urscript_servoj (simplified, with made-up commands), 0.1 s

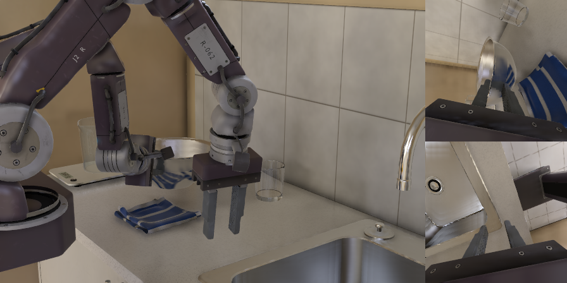R joints 9 33 112 17 36 -103, 421 -198 134, 3 17 -99, -98 17 0, 40. L joints -27 60 117 -112 69 -93, 527 203 134, 72 61 -34, -26 -22 -94, 28. Torso joints 801. Camera -185 -1023 575, 56 79 -26, 81 -58 0
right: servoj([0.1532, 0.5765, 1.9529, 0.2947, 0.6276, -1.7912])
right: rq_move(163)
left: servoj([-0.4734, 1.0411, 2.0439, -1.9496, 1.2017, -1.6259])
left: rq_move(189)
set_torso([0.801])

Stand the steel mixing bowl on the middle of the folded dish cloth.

right: servoj([0.1542, 0.5763, 1.9539, 0.2969, 0.6266, -1.7941])
left: servoj([-0.6450, 1.0501, 2.0970, -1.7998, 1.2305, -1.5649])
left: rq_move(253)
